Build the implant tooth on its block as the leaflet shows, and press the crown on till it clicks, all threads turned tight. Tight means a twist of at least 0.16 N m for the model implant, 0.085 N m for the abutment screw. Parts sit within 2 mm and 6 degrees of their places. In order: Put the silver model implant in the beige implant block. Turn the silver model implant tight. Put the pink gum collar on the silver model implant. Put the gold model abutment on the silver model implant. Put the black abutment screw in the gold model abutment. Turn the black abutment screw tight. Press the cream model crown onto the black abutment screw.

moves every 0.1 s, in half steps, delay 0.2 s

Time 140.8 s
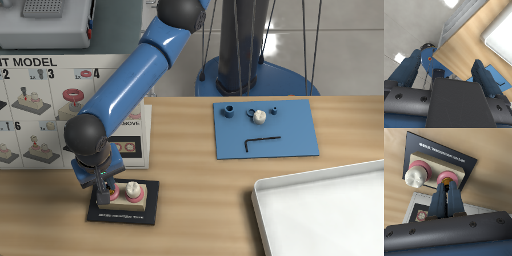C559 R453738350500600500407500464008e495672417 L653697388500600500417500444094e635662462

R500500500500562500500
R500498500500520500500
hold
R500500500500492500500
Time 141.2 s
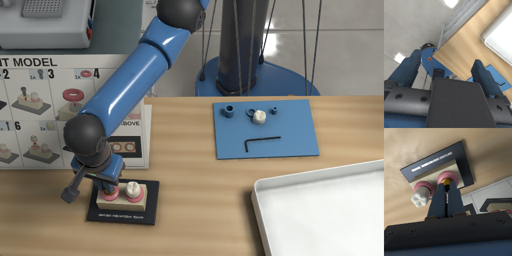C559 R453738350500600500405500531016e495671417 L653697388500600500417500444094e636662462

R500500500500454500500
R500498500500414500500
R500498500500396500500
R500498500500392500500
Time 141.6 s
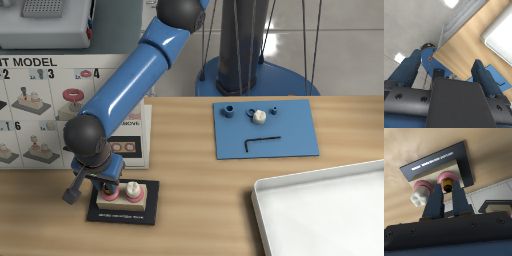C559 R453738350500600500401500516019e495671417 L653697388500600500417500444094e636662462

R500498500498392499500
R499500502498392499500
R499500502500394500500
R500500500500394500500
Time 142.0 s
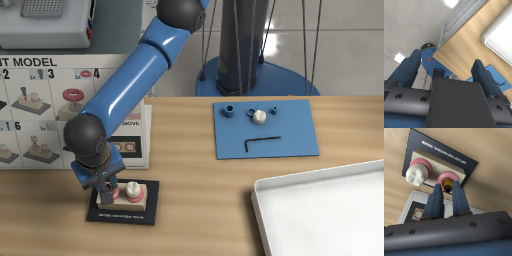C559 R453738349500600500421500439019e495671417 L653697387500600500417500444094e635662462

R500500500500392500500
R500498500500392500500
R500498500500394500500
R500498500500392500500
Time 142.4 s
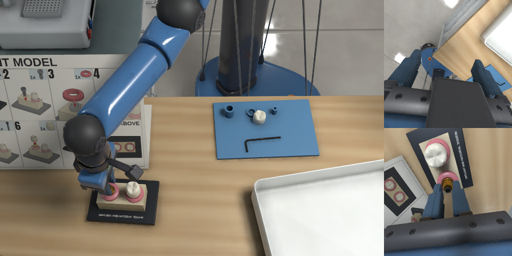C559 R453738350500600500491500400019e495671417 L653697388500600500417500444094e635662462

R501500503500392500500
R501500503500394500500
R500500500500394500500
R500498500500392500500
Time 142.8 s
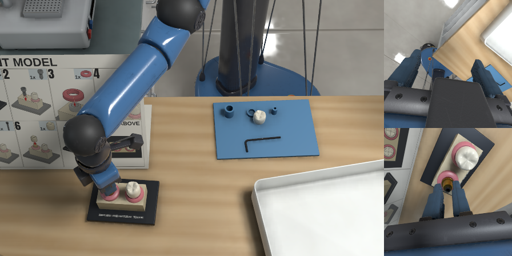C559 R453738350500600500575500433019e495671417 L653697387500600500417500444094e635662462

R500498500500392500500
R500500500500394500500
R500500500500392500500
R500500500500392500500
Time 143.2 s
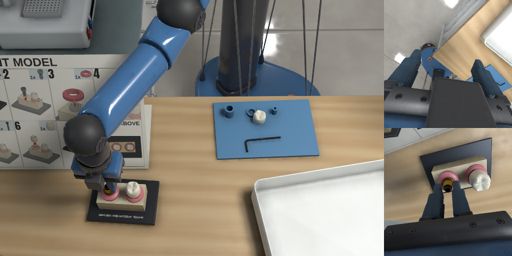C559 R453738350500600500600500499019e495671417 L653697387500600500417500444094e635662462

R499498502500394500500
R499498502498394499500
R500500500498392499500
R500500500500392500500
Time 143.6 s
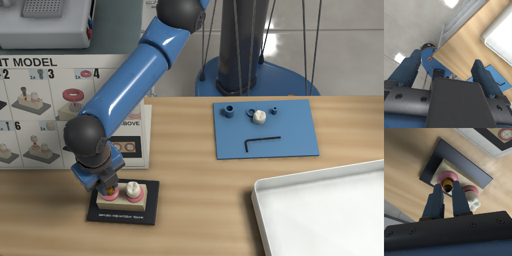C559 R453738350500600500568500573019e495671417 L653697387500600500417500444094e635662462

R500500500500392500500
R500498500500394500500
R500498500499394502500
R500498500499400502500
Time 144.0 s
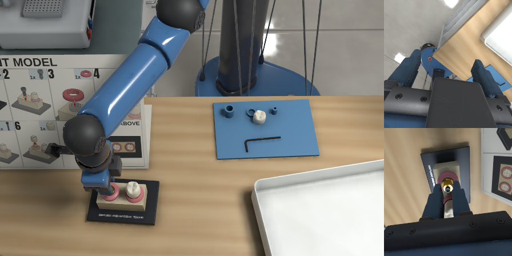C559 R453738350501600500492500600019e495671417 L653697388500600500417500444094e635662462

R501500503500438500500
hold
R499500502500498500500
R500500500
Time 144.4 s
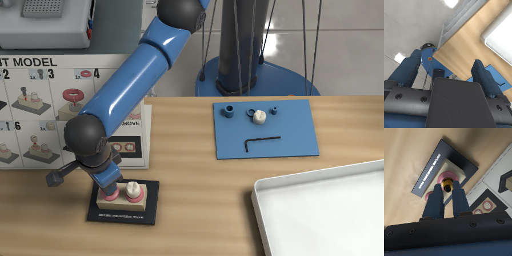C559 R453738350500600500431500572019e495671417 L653697388500600500417500444094e635662462

R500500500500500500481
hold
hold
hold
R500498500500508500500
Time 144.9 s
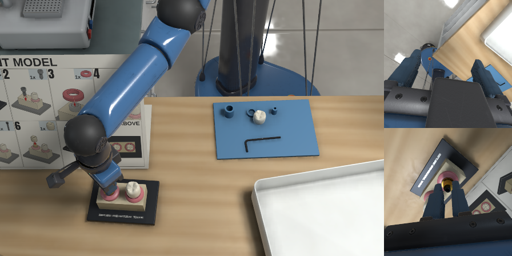C559 R453738350500600500430500572011e495671417 L653697387500600500417500444094e635662462

R500498500500546500500
R500498500500586500500
R500498500500604500500
R500498500500606500500
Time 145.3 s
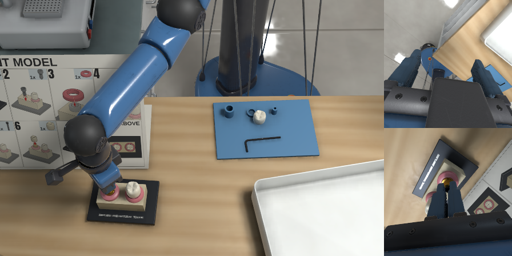C559 R453738350500600500443500582009e495671417 L653697387500600500417500444094e635662462

R500498500500608500500
R500498500500608500500
R500500500500606500500
R499500502500606500500
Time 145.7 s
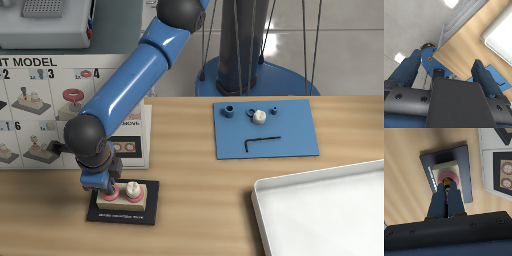C559 R453738350500600500520500598009e495671417 L653697387500600500417500444094e635662462

R499498502500608500500
R499498502500608500500
R500498500500608500500
R500498500500608500500
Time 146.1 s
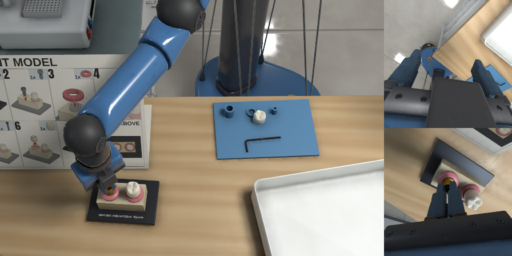C559 R453738350500600500591500542009e495671417 L653697387500600500417500444094e636662462

R501500503500606500500
R501500503500606500500
R501498503500608500500
R501498503500608500500
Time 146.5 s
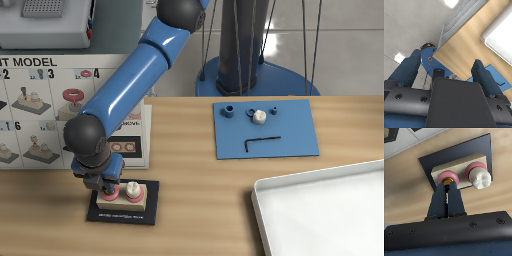C559 R453738350500600500593500462009e495671417 L653697387500600500417500444094e635662462

R502498501500606500500
R502498501500606500500
R502500501501606498500
R500500500501608498500
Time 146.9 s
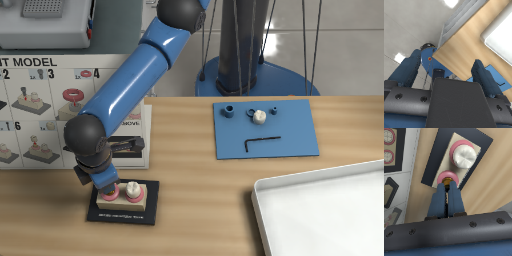C559 R453738350500600500544500410009e495672417 L653697387500600500417500444094e635662462

R500498500500608500500
R502498501500606500500
R502498501500606500500
R502498501500608500500
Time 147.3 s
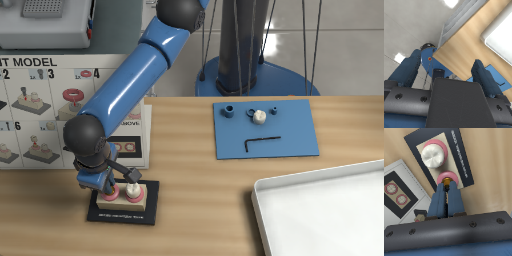C559 R453738350500600500464500407009e495671417 L653697388500600500417500444094e635662462

R500498500500608500500
R500500500500606500500
R500498500500606500500
R500498500500600500510
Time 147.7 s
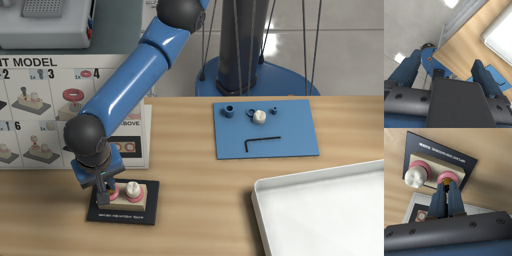C559 R453738350500600500407500464009e495671417 L653697388500600500417500444094e635662462

R500498500500562500500
R500498500500520500500
hold
R500498500500500500500
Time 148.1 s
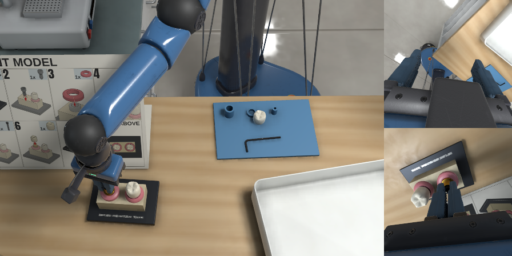C559 R453738350500600500404500530009e495671417 L653697387500600500417500444094e636662462

hold
R500500500500492500500
R500500500500456500500
R501500503500418500500
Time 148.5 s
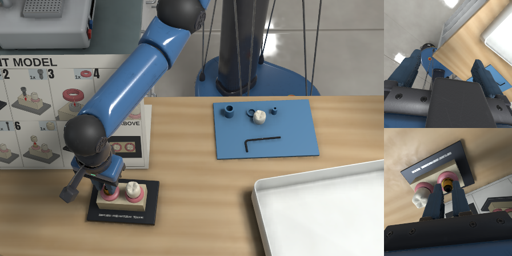C559 R453738350500600500405500531019e495671417 L653697388500600500417500444094e636662462

R501500503500400500500
R500500500500398500500
R500498500500398500500
R500498500500398500500
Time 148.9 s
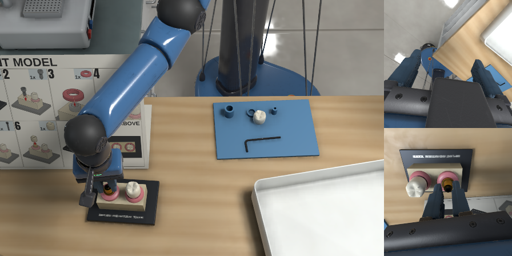C559 R453738350500600500402500479019e495671417 L653697387500600500417500444094e635662462

R499500502500398500500
R499500502500398500500
R500500500500398500500
R500500500500396500500
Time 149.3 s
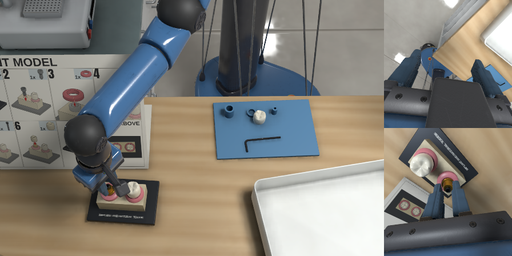C559 R453738350500600500446500416019e495671417 L653697387500600500417500444094e635662462

R500498500500396500500
R500498500500398500500
R500500500500398500500
R499500502500398500500
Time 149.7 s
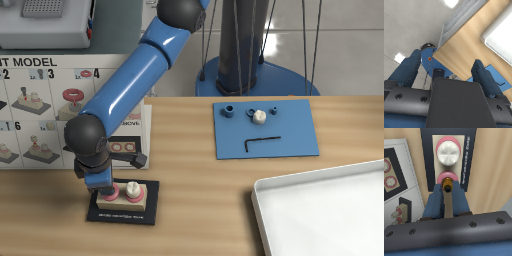C559 R453738350500600500532500405019e495671417 L653697388500600500417500444094e635662462

R499498502500398500500
R502498501500398500500
R502500501500398500500
R500500500500398500500
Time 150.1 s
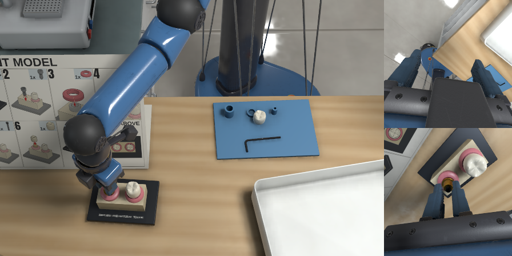C559 R453738350500600500590500456019e495671417 L653697387500600500417500444094e635662462

R500500500500398500500
R500498500500398500500
R500498500500398500500
R500498500499396502500
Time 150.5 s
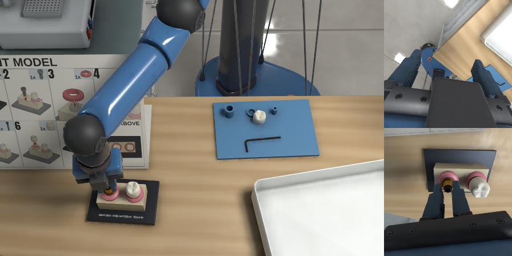C559 R453738350501600500597500524019e495671417 L653697388500600500417500444094e635662462

R499498502499398502500
R499500502500398500500
R500500500500398500500
R500500500500404500500
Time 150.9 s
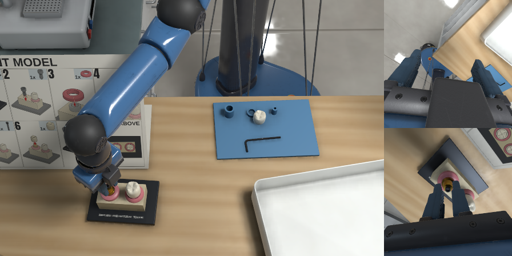C559 R453738350500600500551500586019e495671417 L653697387500600500417500444094e635662462

R500500500500442500500
R500498500500480500500
hold
hold
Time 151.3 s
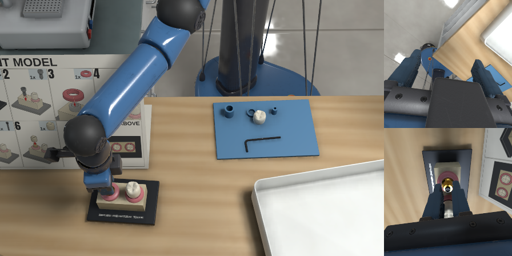C559 R453738350500600500488500599019e495671417 L653697387500600500417500444094e635662462

R499496502
R499494502500502500481
hold
R500500500500500500500
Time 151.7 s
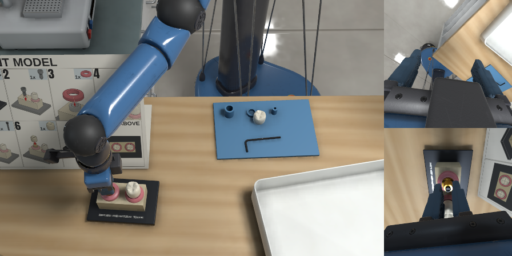C559 R453738350500600500488500599019e495671417 L653697388500600500417500444094e635662462

hold
hold
hold
R502500501
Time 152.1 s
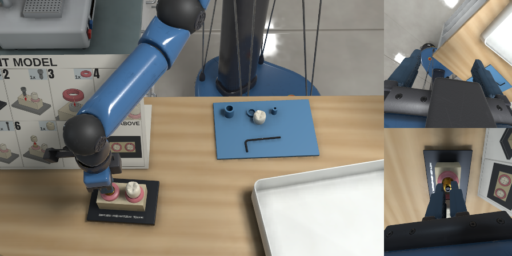C559 R453737350500600500488500599008e495671417 L653697387500600500417500444094e635662462

R502506501
R502514501500506500500
R502514501500542500500
R502514501501580498500
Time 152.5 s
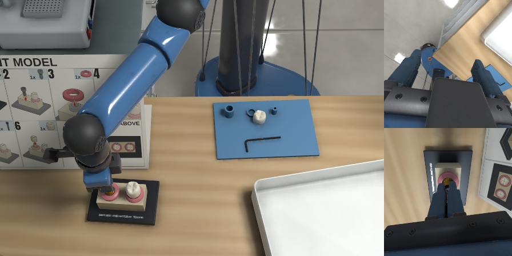C559 R453737350500600500489500599008e495671417 L653697388500600500417500444094e635662462

R502514501501596498500
R502514501501600498500
R502514501501600498500
R503514499501600498500
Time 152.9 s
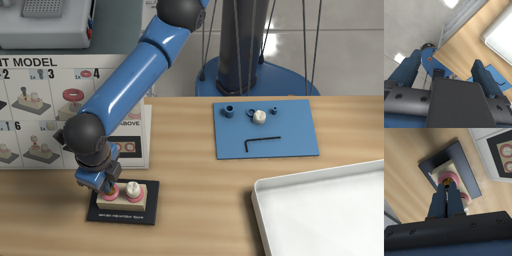C559 R453737350500600500546500589008e495671417 L653697388500600500417500444094e635662462

R503514499501600498500
R503514499501600498500
R501514498500600500500
R501514498500600500500
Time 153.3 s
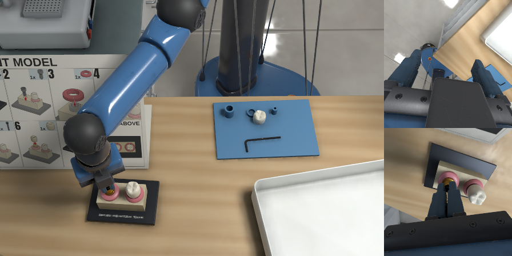C559 R453738350500600500597500523008e495671417 L653697388500600500417500444094e635662462

R501514498501600498500
R501514498501600498500
R501514498500600500500
R499514497500600500500
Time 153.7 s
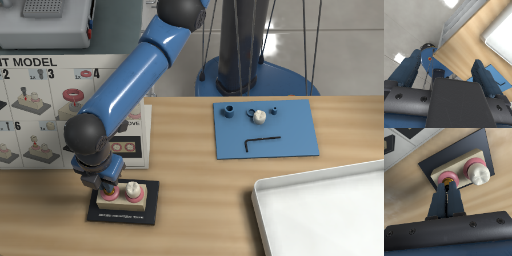C559 R453738350500600500591500458008e495671417 L653697388500600500417500444094e636662462

R498514499500600500500
R498514499500594500500
R498514499500560500500
hold
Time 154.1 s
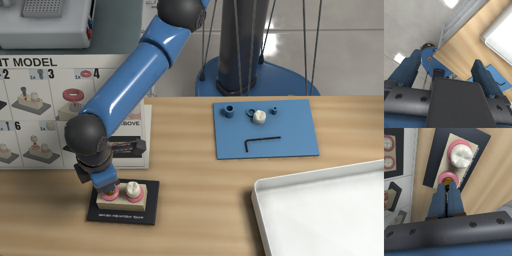C559 R453738350500600500538500407008e495671417 L653697388500600500417500444094e636662462

hold
hold
R498508499
R498504499501502498510
hold
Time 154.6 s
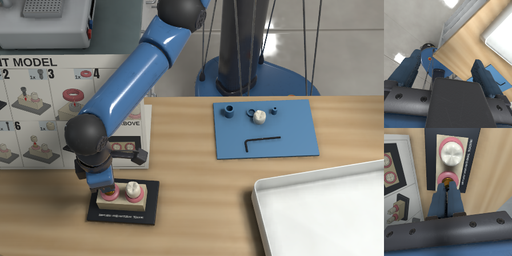C559 R453738350500600500521500402008e495671417 L653697388500600500417500444094e636662462

hold
hold
hold
R501496503
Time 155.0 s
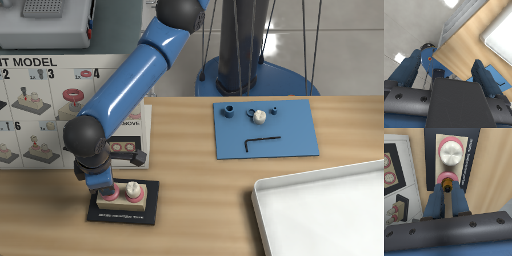C559 R453738349501600500521500402018e495671417 L653697387500600500417500444094e635662462

hold
hold
hold
R500500500500500500482
R500500500
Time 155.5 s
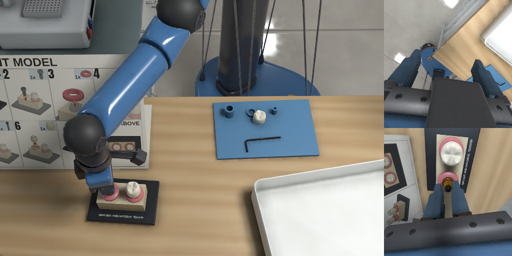C559 R453738350500600500521500402018e495671417 L653697388500600500417500444094e636662462

hold
hold
hold
hold
hold
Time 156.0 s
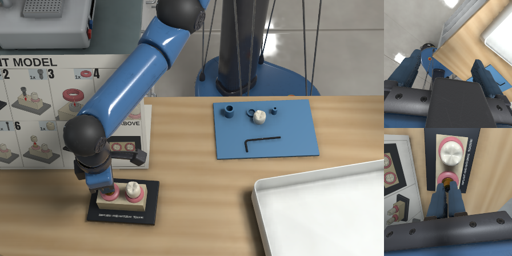C559 R453738350500600500521500402008e495671417 L653697388500600500417500444094e635662462

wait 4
R500500500500506500500
R500500500500520500500
R500500500500500500500
hold
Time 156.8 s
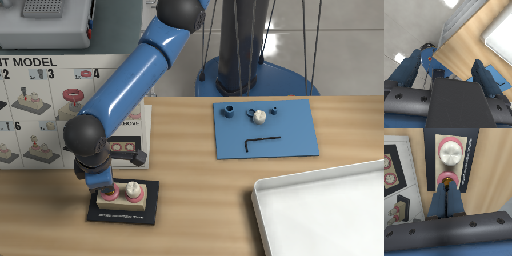C559 R453738350500600500514500401008e495671417 L653697388500600500417500444094e635662462

hold
hold
hold
R500500500500500500510
R500500500500500500507
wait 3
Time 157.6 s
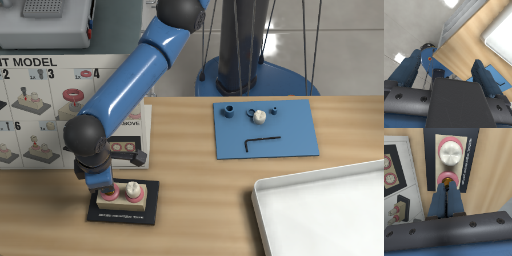C559 R453738350500600500519500402008e495671417 L653697388500600500417500444094e635662462

hold
hold
hold
R499498502500496500500
hold
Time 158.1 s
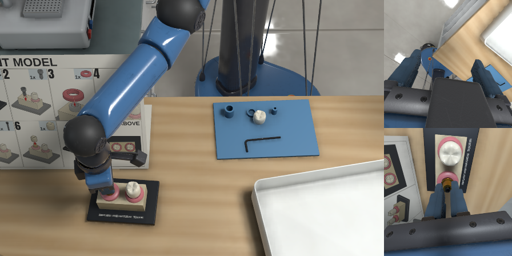C559 R453738350500600500519500402015e495671417 L653697387500600500417500444094e635662462

hold
hold
hold
hold
R500500500500500500485
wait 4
